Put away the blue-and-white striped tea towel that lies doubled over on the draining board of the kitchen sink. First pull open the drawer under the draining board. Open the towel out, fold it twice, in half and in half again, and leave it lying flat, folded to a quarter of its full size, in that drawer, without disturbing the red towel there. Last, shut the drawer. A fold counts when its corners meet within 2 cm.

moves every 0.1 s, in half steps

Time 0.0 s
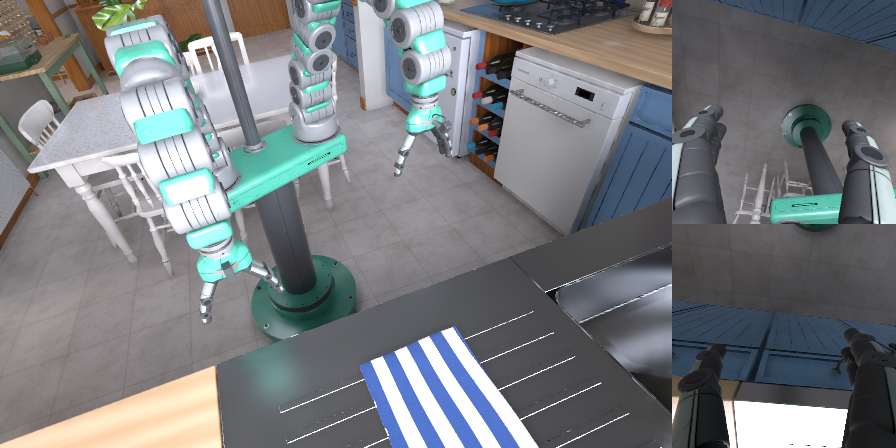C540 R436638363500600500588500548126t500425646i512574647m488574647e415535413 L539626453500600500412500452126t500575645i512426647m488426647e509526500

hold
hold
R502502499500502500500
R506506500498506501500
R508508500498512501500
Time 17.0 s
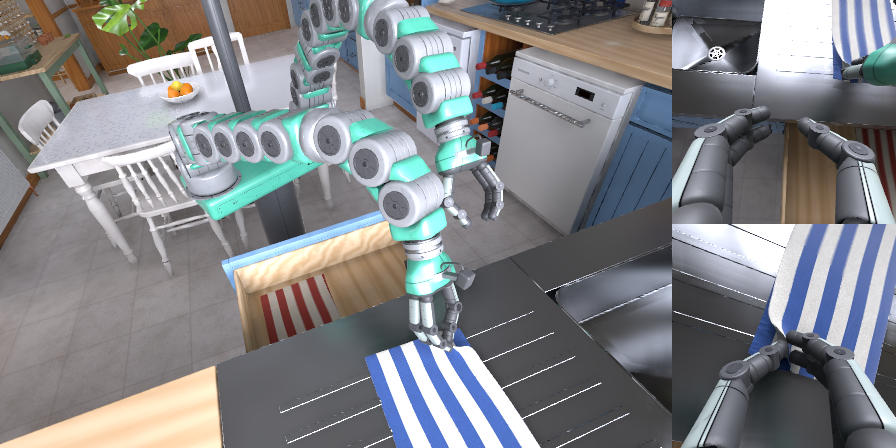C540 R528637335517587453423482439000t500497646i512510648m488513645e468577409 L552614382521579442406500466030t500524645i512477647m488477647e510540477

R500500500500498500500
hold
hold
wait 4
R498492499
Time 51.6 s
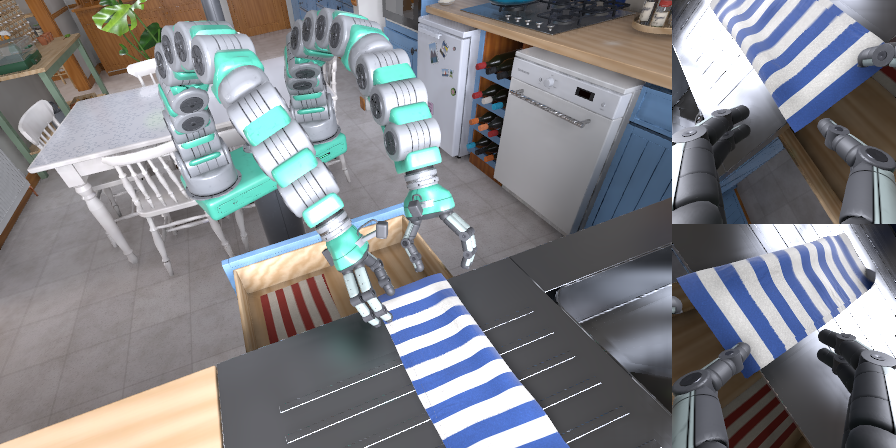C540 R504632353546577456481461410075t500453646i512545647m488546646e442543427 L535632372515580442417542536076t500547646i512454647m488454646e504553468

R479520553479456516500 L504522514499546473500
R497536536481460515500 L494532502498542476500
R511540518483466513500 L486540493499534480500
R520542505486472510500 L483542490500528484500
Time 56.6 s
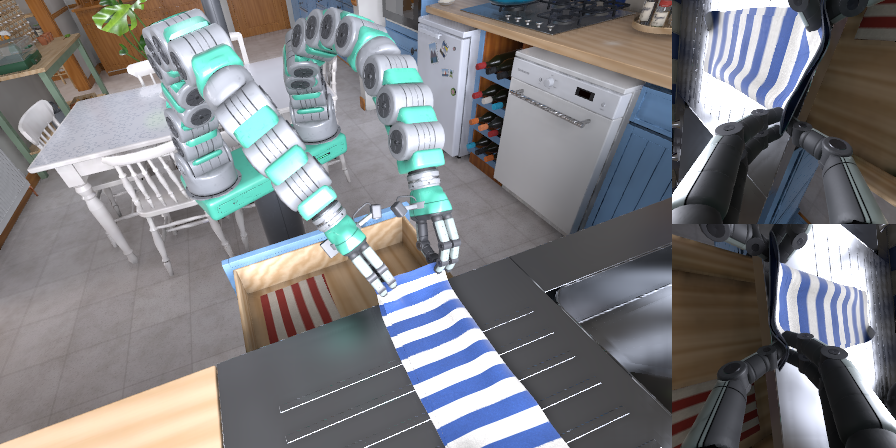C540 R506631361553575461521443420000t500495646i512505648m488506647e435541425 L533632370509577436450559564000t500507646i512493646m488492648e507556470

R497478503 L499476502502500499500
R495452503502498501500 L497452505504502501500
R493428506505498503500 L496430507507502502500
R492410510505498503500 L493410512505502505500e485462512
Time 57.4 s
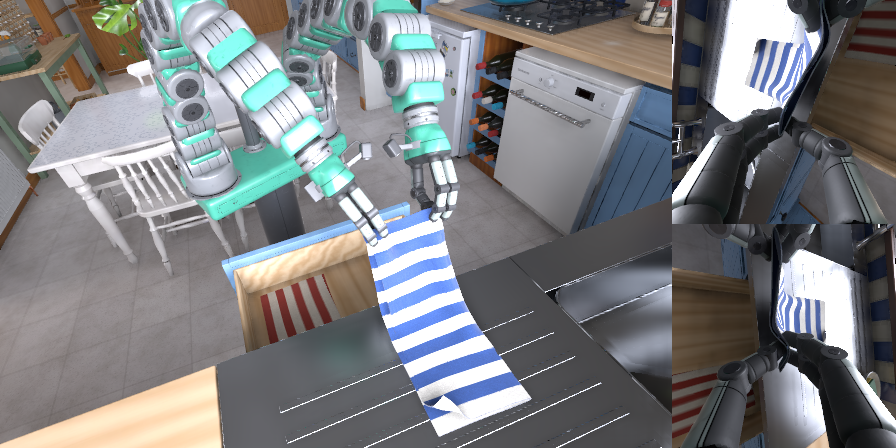C540 R503600366552577463523446419000t500495646i512505648m488506647e431524438 L530600375507579439450556566000t500507646i512493646m488492648e502539476

R488396532493502496500 L490394532493498496500
R487408536493502496500 L488404540
R484420550495502497500 L486418551496500499500
R480448565500500500500 L482446565500500500500
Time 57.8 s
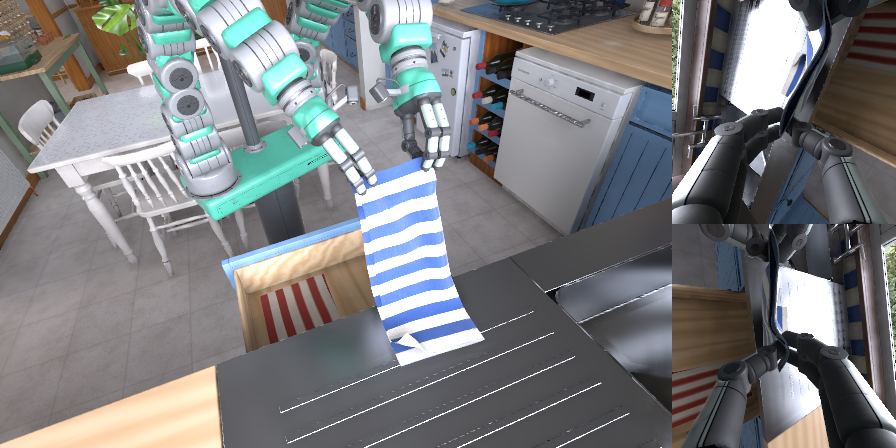C540 R500580374554573458520441422000t500495646i512505648m488506647e425514451 L527580383510576436450560563000t500507646i512493646m488492648e500526488

R475478579505498503500 L475474581507502502500
R471500588510496506500 L473500588512504505500
R471516588510496506500 L474514589514504507500
R472526584510496506500 L475524585514504507500
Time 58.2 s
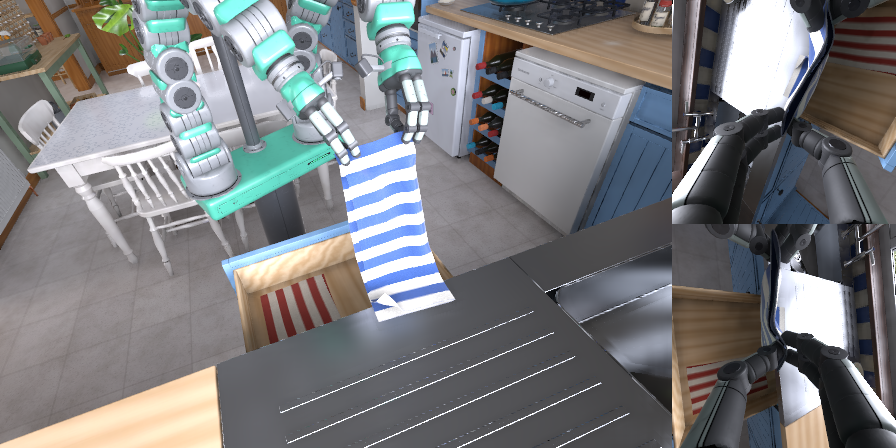C540 R495578389553576462522444420000t500495646i512505648m488506647e419509465 L522578398507579439450556566000t500507646i512493646m488492648e501518503

R475532579510496506500e488496551 L475530581514504507500
R476536574510496506500e489498546 L478534576514504507500
R477536570510496506500 L478536574512504507500
R480536567510496506500 L481534569512504505500
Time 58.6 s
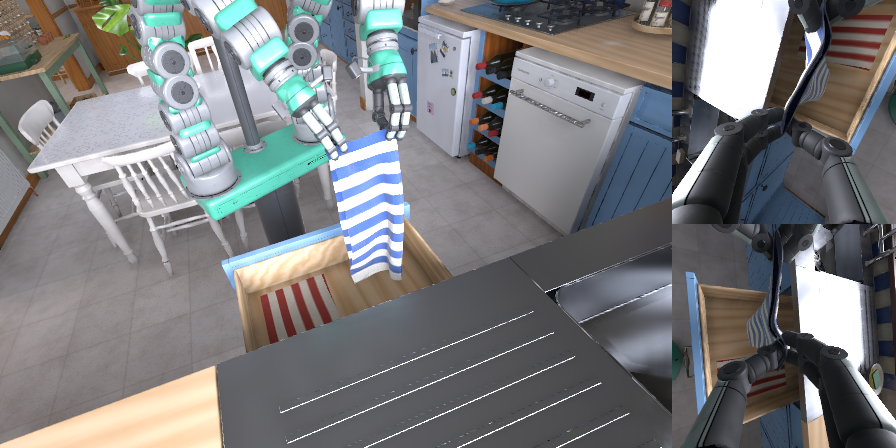C540 R489585408551580468526450417000t500495646i512505648m488506647e415508475 L516585417502585447449546573000t500506646i512493646m488492648e502515515

R479538563508496506500 L481538563512504505500
R484532552507498504500 L486532551510502506500
R487528536507498504500 L490528540509502504500
R491524523 L494522526507502502500e511508512
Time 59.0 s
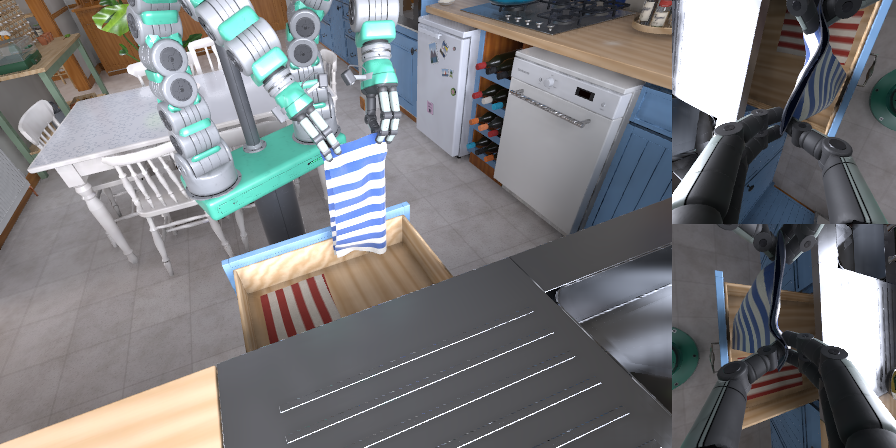C540 R485593419549583473529456415000t500495646i512505648m488506647e413509481 L512593428498588453449540576000t500506646i512493646m488492648e503515521

R495516514503498503500 L497516513
L499508504502502501500
L501504502
hold
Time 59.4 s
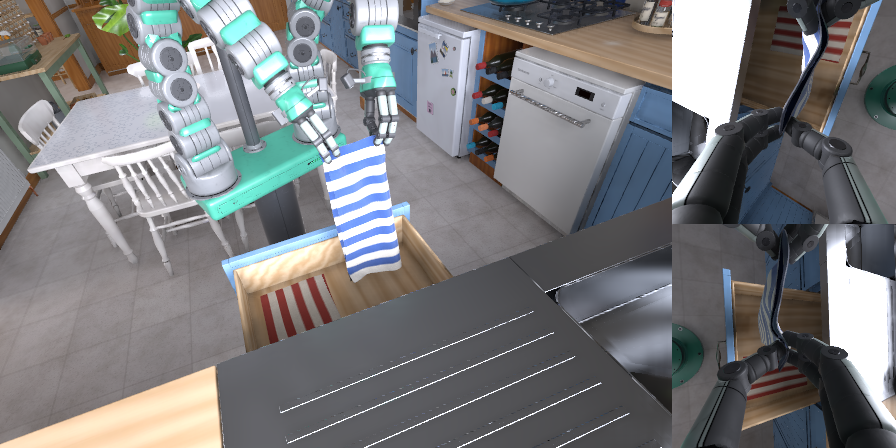C540 R484595421548584475530457415000t500495646i512505648m488506647e413509481 L512595430497589454450538578000t500506646i512493646m488492648e505517522

hold
R501500498
hold
hold
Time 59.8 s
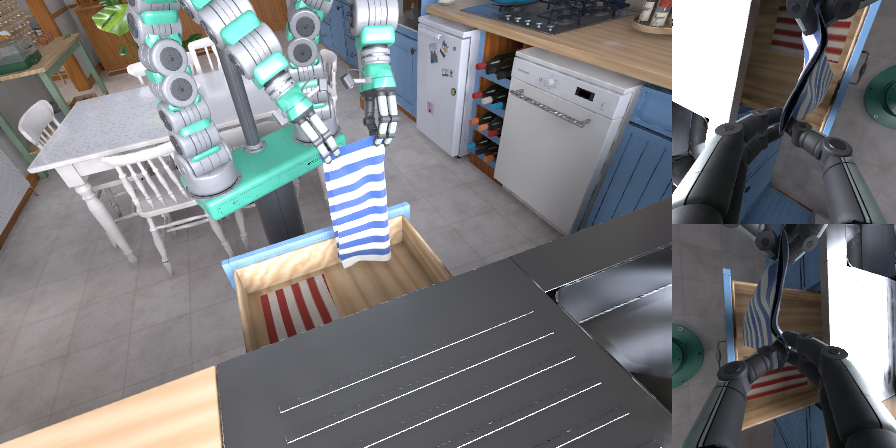C540 R484595421548584475530457415000t500495646i512505648m488506647e413509481 L512595430496589454450538578000t500506646i512493646m488492648e505517522

hold
R499500498
hold
hold
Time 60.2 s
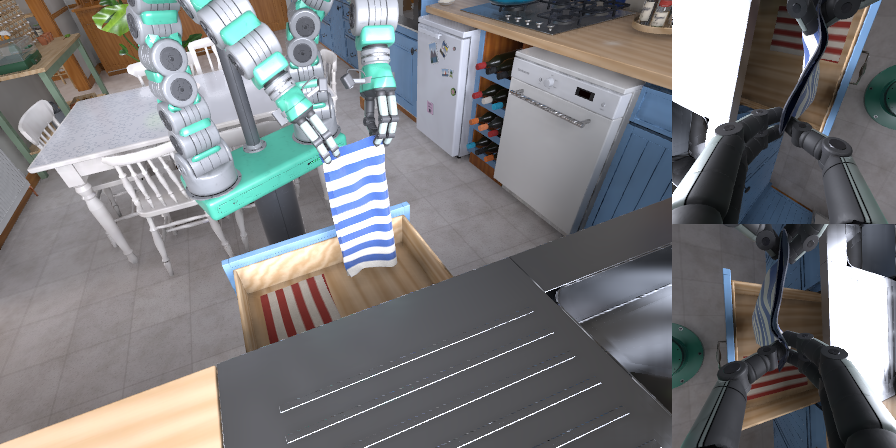C540 R484595421548584475530457415000t500495646i512505648m488506647e413509481 L511595430496589454450538578000t500506646i512493646m488492648e505517522

hold
hold
L502500501
hold
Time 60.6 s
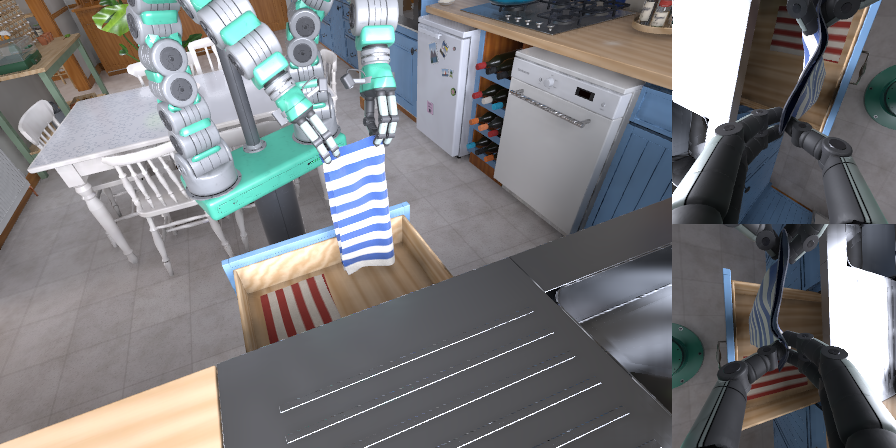C540 R484595421548584475530457415000t500495646i512505648m488506647e413509481 L512595430496589454450538578000t500506646i512493646m488492648e505517522

hold
hold
hold
hold
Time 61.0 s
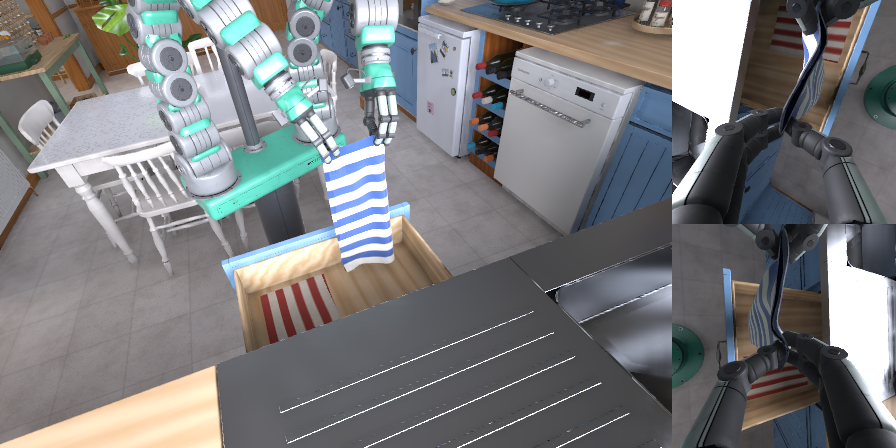C540 R484595421548584475530457415000t500495646i512505648m488506647e413509481 L512595430496589454450538578000t500506646i512493646m488492648e505517522

hold
hold
hold
hold
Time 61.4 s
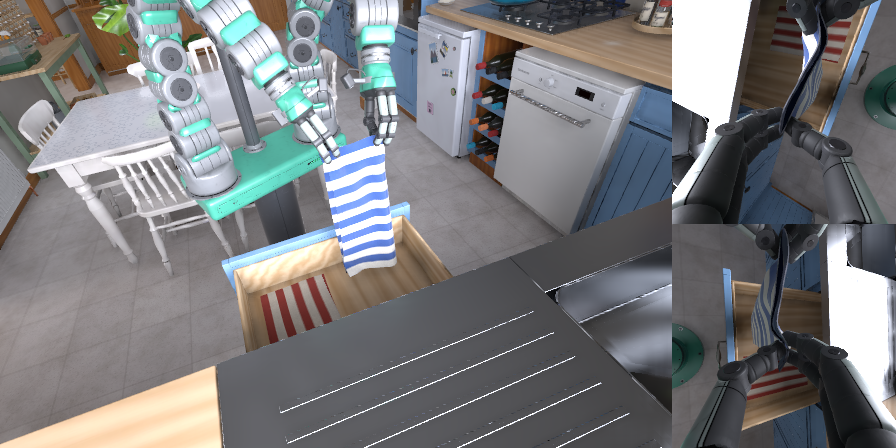C540 R484595421548584475530457415000t500495646i512505648m488506647e413509481 L512595430496589454450538578000t500506646i512493646m488492648e505517522

hold
hold
hold
hold
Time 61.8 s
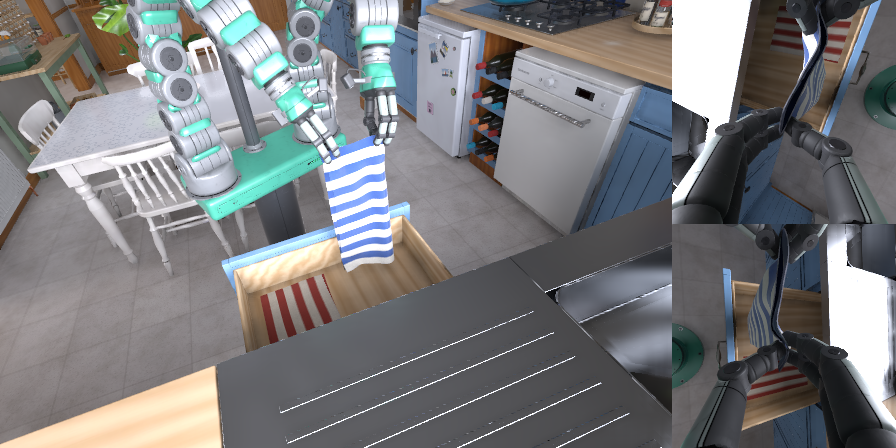C540 R484595421548584475530457415000t500495646i512505648m488506647e413509481 L512595430496589454450538578000t500506646i512493646m488492648e505517522

hold
hold
hold
hold
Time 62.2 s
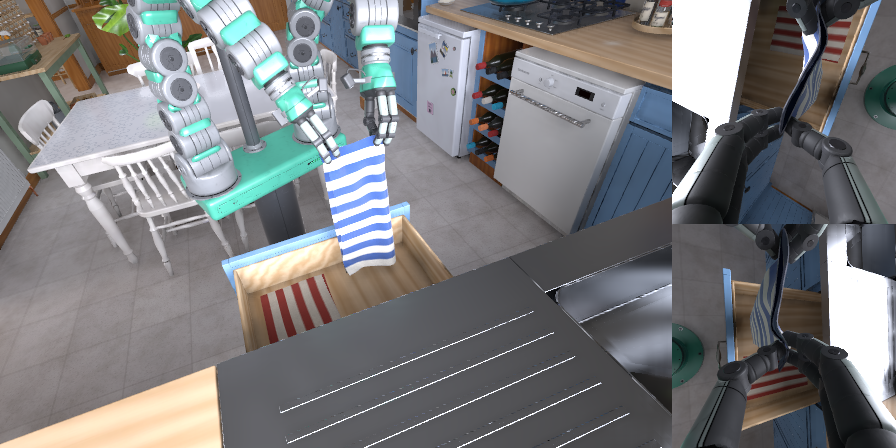C540 R484595421548584475530457415000t500495646i512505648m488506647e413509481 L512595430496589454450538578000t500506646i512493646m488492648e505517522

hold
hold
hold
hold
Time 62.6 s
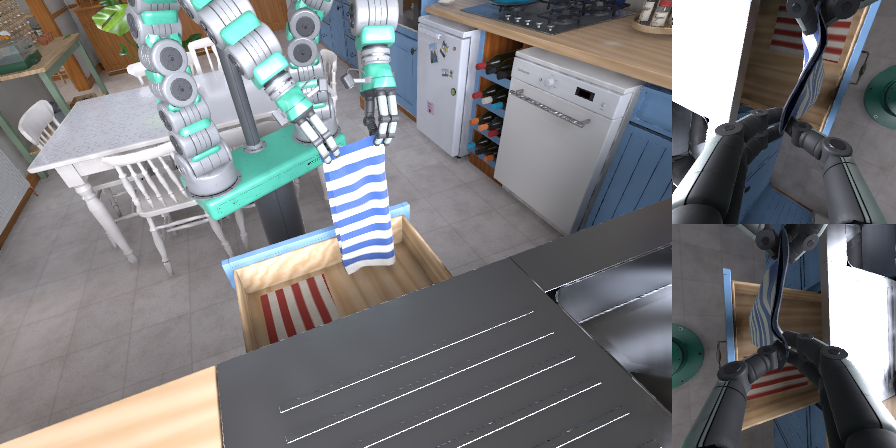C540 R484595421548584475530457415000t500495646i512505648m488506647e413509481 L512595430496589454450538578000t500506646i512493646m488492648e505517522

hold
hold
hold
hold
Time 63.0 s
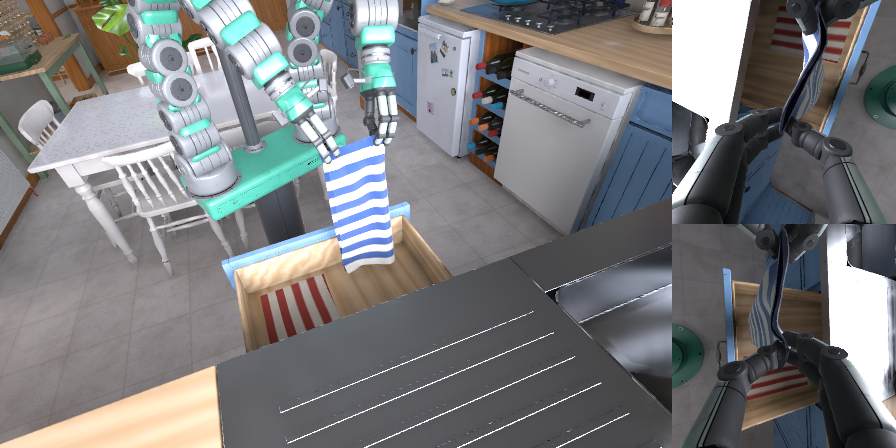C540 R484595421548584475530457415000t500495646i512505648m488506647e413509481 L512595430496589454450538578000t500506646i512493646m488492648e505517522

hold
hold
hold
hold
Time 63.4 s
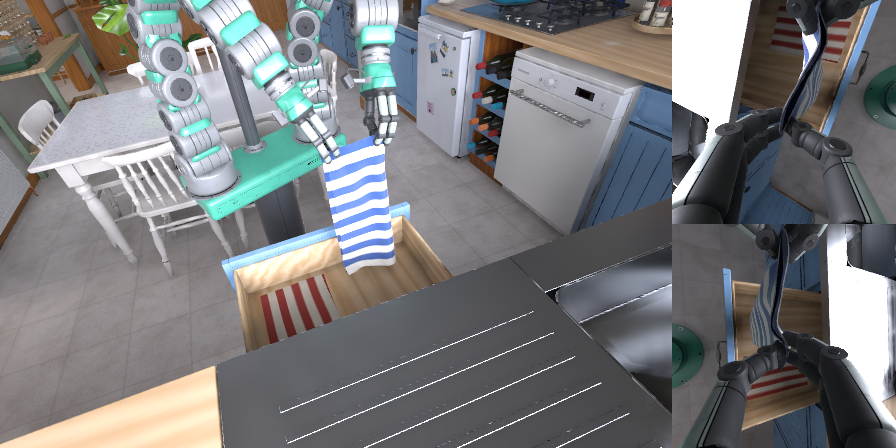C540 R484595421548584475530457415000t500495646i512505648m488506647e413509481 L512595430496589454450538578000t500506646i512493646m488492648e505517522

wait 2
R501504496 L503506497
R502512491 L505514495
R504520484502498501500 L505522488502500501500
R508526475 L507526480
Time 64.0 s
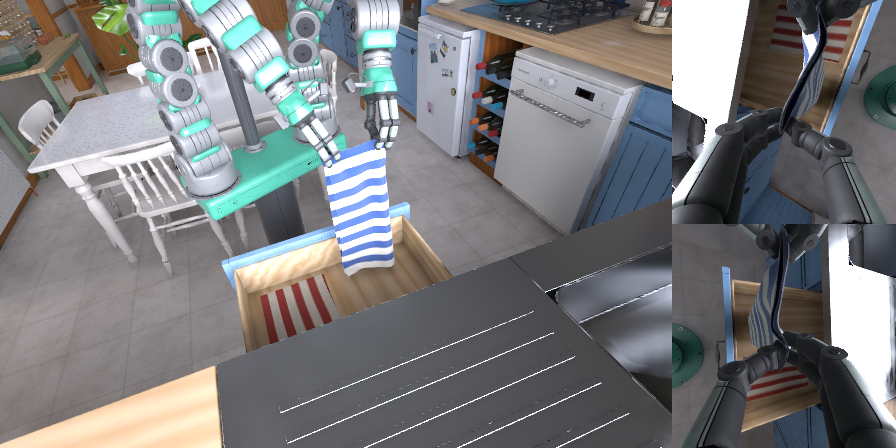C540 R485598420548584476530458414000t500495646i512505648m488506647e414510478 L512597429496589455450537578000t500506646i512493646m488492648e505518520

R511528464 L512528468
R514524457500500500500 L516526459500500500500
R514522451 L517524452
R517522444 L518524448
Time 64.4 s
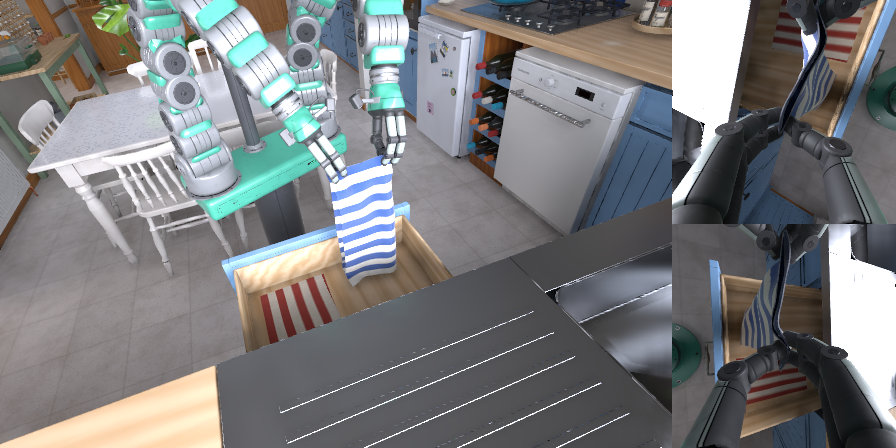C540 R488603412548585477531459414000t500495646i512505648m488506647e418513469 L515603420495590456449536578000t500506646i512493646m488492648e507522511

R517522444 L517522446498500499500
R517524444500500500500 L518522444
R516528442 L519528446498498499500
R518528442500498500500 L518530448497498497500
